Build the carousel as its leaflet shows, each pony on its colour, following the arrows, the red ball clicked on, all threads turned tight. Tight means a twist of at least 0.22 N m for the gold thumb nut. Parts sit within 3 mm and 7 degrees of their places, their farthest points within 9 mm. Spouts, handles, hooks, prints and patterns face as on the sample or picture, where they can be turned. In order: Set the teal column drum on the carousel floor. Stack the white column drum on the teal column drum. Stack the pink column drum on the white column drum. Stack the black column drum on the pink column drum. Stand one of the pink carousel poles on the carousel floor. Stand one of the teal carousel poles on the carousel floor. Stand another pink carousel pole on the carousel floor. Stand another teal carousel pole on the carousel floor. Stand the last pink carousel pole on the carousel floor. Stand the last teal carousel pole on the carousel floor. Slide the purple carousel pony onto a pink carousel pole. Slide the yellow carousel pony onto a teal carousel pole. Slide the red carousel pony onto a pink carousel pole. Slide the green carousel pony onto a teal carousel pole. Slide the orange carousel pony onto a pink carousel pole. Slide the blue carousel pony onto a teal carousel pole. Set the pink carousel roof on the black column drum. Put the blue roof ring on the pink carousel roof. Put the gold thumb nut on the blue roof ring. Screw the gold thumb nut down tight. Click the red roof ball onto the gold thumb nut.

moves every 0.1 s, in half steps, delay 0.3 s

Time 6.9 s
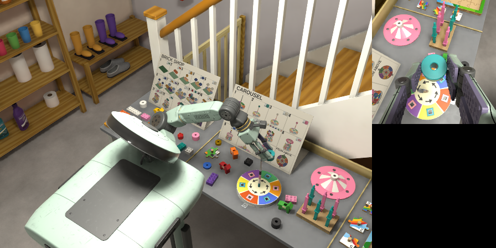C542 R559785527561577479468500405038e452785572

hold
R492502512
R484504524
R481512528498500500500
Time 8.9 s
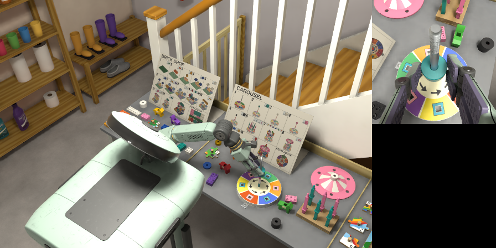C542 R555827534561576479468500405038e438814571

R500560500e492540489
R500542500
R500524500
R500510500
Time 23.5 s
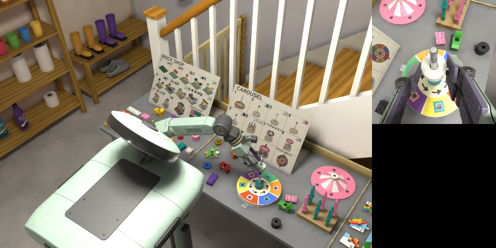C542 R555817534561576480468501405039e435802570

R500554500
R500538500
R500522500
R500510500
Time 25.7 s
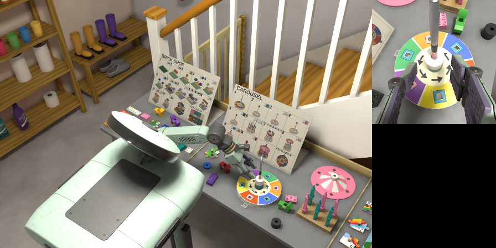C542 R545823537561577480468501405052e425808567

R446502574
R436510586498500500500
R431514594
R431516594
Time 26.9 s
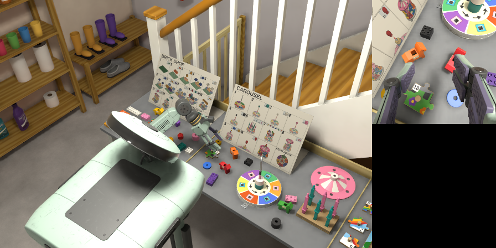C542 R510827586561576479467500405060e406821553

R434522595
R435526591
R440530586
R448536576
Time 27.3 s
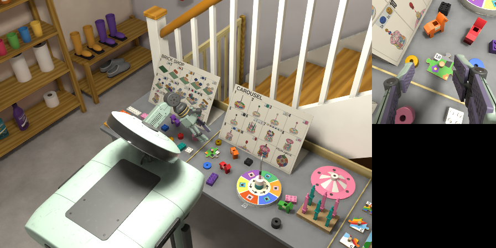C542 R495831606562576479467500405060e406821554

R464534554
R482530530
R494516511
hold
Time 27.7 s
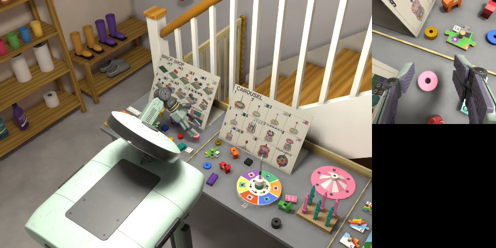C542 R484838621562576479467500405060e410820556

hold
R502500500500500502500
hold
R500508502
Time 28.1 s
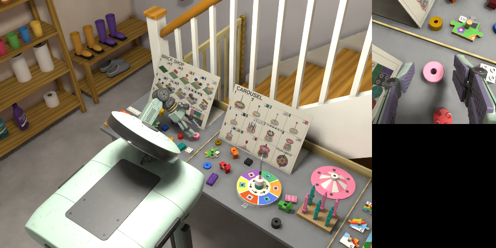C542 R484840622561576479468500405060e410821557

R500520502
R500534502
R502540500500500500490
R500534500
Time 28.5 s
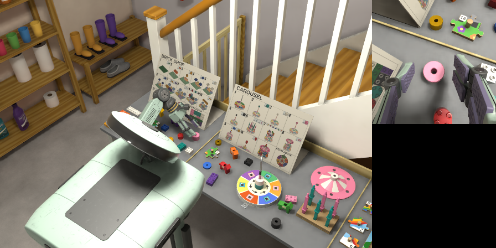C542 R484842622561577479468500405060e410821557

R500524500
hold
R500504500
hold
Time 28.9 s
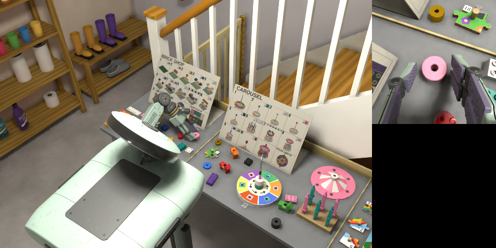C542 R484849623561577479468500405050e410825556

R500500500500500500484
hold
hold
hold
hold
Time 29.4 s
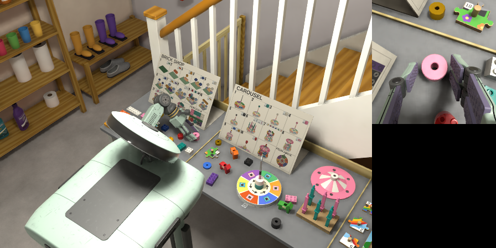C542 R484850623561577479468500405046e410825556

hold
R500500500500500500492
hold
hold
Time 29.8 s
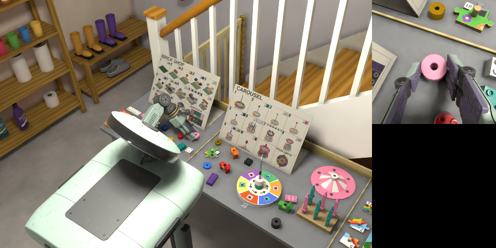C542 R484850622561577479468500405039e410825556

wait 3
R500486498
R503470495
R518448478
R534436458
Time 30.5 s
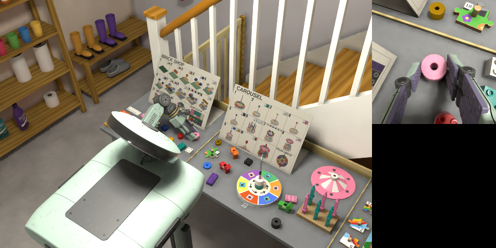C542 R484849622561577479468500405039e410825556

R547428439
R553430430
R556434425
R558436423
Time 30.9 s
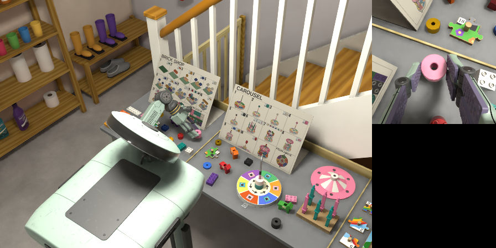C542 R490836615560577480468500405039e408821555

R560438423
R562438422
R560440423
R561438420
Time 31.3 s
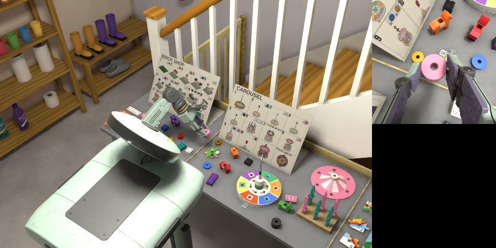C542 R502823599560577480468500405039e407817555

R562440422
R562440422
R560442425
R560440423
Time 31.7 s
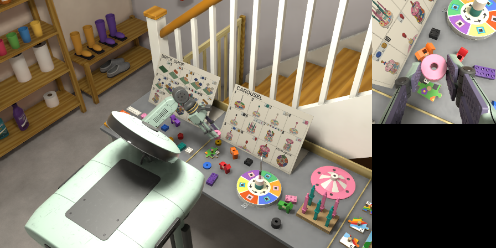C542 R515810582560577480468500405039e410809558

R560440423
R562440422
R562444422
R562446422
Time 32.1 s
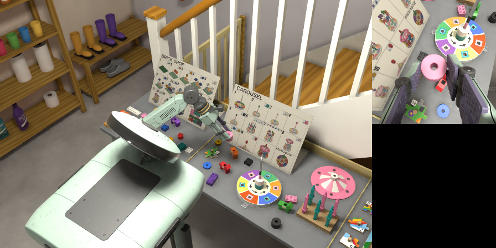C542 R526799568560577480468500405039e416799562

R558454425
R554468432
R537490452
R519504474
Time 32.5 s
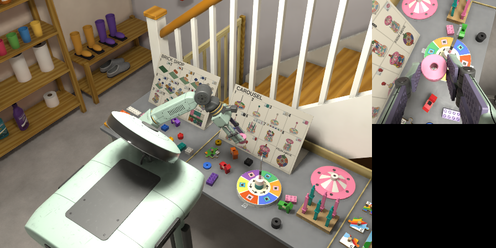C542 R539788552560577479468500405039e425786565

R506508491
hold
hold
hold
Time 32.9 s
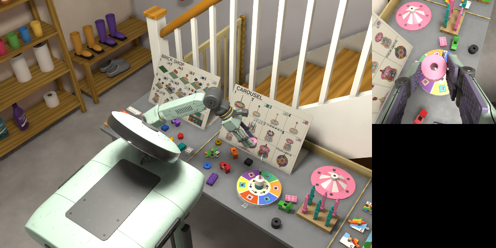C542 R545786543561577479468500405039e429782565

R511500492
R521502482
R538506466
R545510458
R538516466
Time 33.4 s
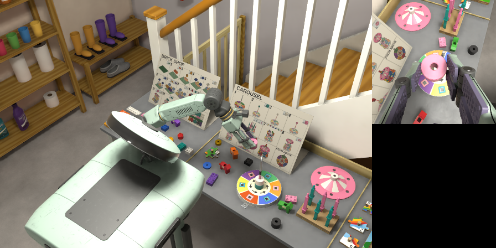C542 R547786542561577479468500405039e431781566

R520522480500500500500
R507526493
R502528498
R500534500
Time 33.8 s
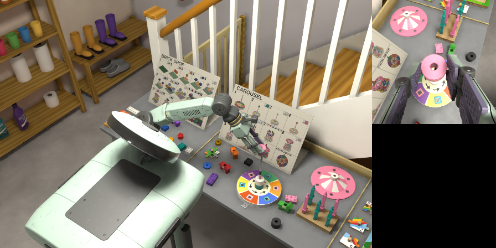C542 R554789535560577479468500405039e437778567

R498544502
R498558500
R500570500
R500574500
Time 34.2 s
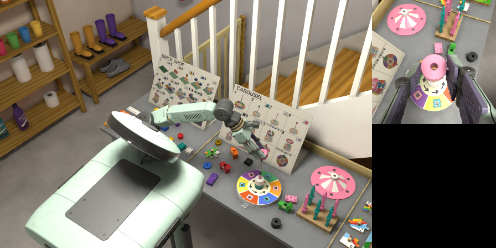C542 R555796534560577479468500405039e436782567

R498576500
R500576500
R500578500500500502500
R500566500e492516500
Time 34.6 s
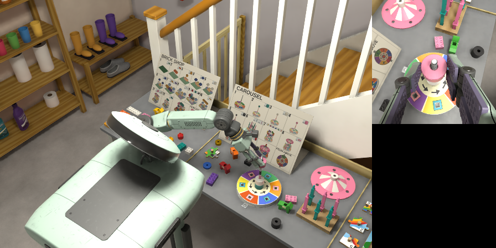C542 R555812534561577479468500405039e433789568

R500554500e492512500
R498538500e496510499
R498522502e498512500
R500510500
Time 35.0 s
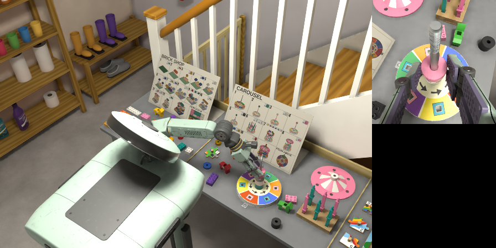C542 R555825534560577479468500405039e431793568

R500504500500500500504
hold
hold
hold
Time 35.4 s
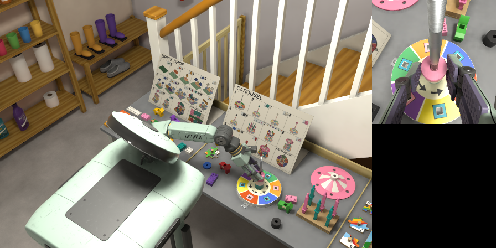C542 R555829534560577479468500405038e431795568

hold
R500502500500500502513
hold
hold
hold
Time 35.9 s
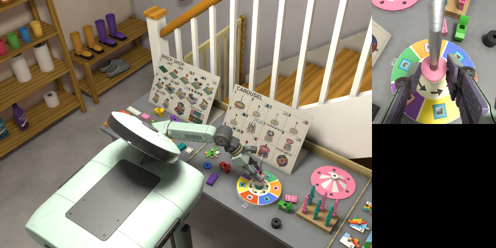C542 R555829534560577479468500405040e431795569

hold
hold
R493490504
R483478506
R469460510
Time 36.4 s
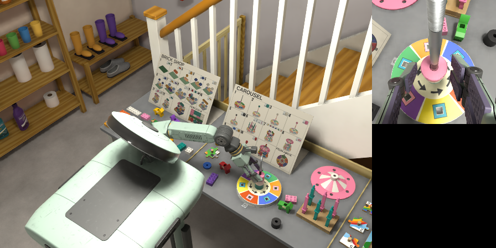C542 R555829534560577479468500405052e431795569

R462444512500502500508
R464424513500504500500
R475410509500508500500
R487398505500512500500
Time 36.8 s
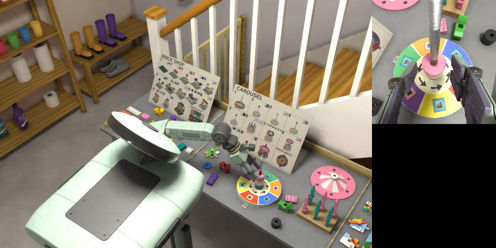C542 R550823536560577479468500405052e426794566

R496394499500516500500
R503406487498516500500
R511426473498514500500
R523456454500512500500
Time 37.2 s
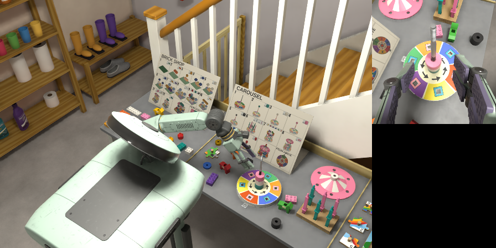C542 R545804537559577476462501408060e427788566

R532482434500512500500
R539510419500514500500
R541528410500516500500
R541544410500516498500
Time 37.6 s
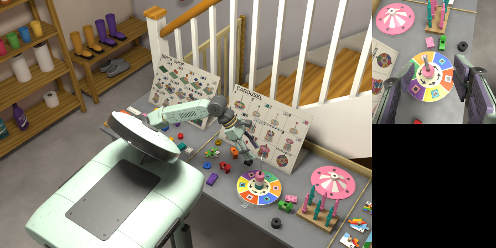C542 R548791530556577470453500412060e436781567

R541554410498516498500
R536562417498516498500
R533570422500518498500
R531580430500518498500
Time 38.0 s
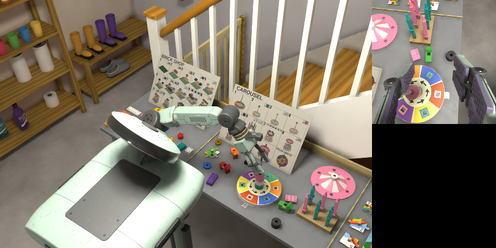C542 R557798512552577464443500418060e449779570

R528586439500516500500
R523596451500516500500
R517602462500516498500
R509600476500514498500
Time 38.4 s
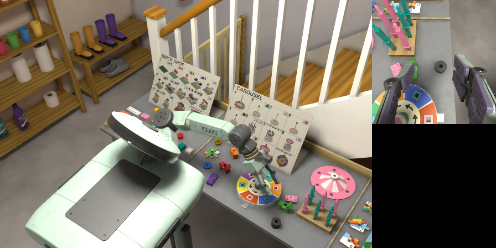C542 R564813496548577458433500425060e462781571

R505590485500510500500
R503568493500506500500
R502544498
R500520500
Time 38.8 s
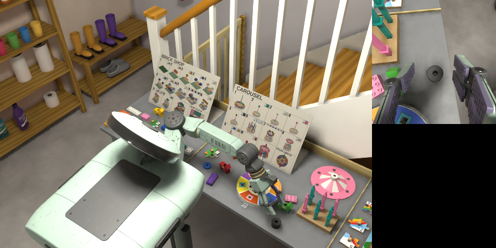C542 R567833489543577453426500433060e469789573

hold
hold
hold
R500510500
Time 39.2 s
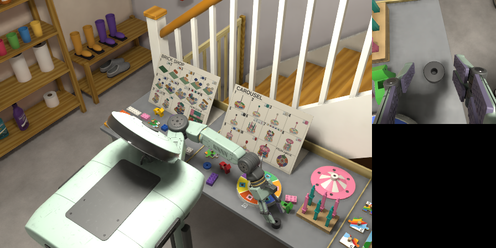C542 R567841488542577452425500434060e470792573

R500520500
R500532500
R500538502500500500490
R500534500
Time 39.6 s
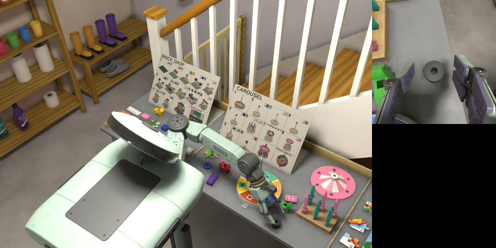C542 R567843488542577452425500434060e470793573

R500522500
R498512500
hold
hold
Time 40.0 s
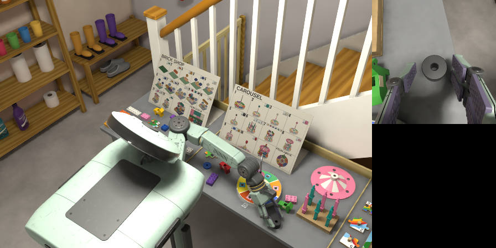C542 R567849488542577452425500434050e471795574

R500500500500500500484
hold
hold
hold
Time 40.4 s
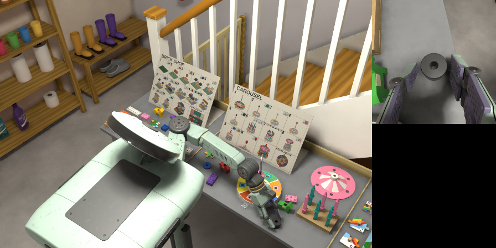C542 R567850489542577452425500434046e470796574

hold
hold
R500500500500500500492
hold
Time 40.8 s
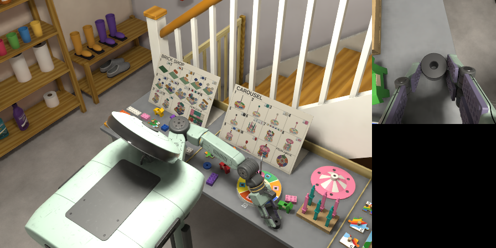C542 R567850489542577452425500434039e470796574

hold
hold
hold
R500486500
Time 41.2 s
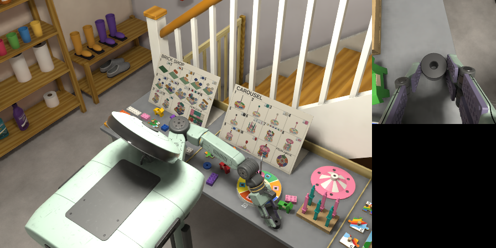C542 R567850489542577452425500434038e470796574

R500470502
R500444508
R497424517
R493408528
R490404539
